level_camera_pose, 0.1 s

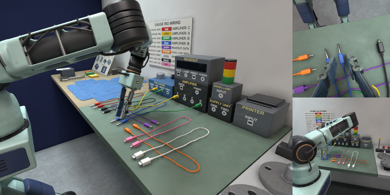R -120 323 684, -32 91 -26, -65 -1 76, 28. Base. Camera 355, -1 35 94, 100 3 0
R470581421468591474435499576028 B500500500

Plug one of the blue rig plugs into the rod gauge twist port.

hold
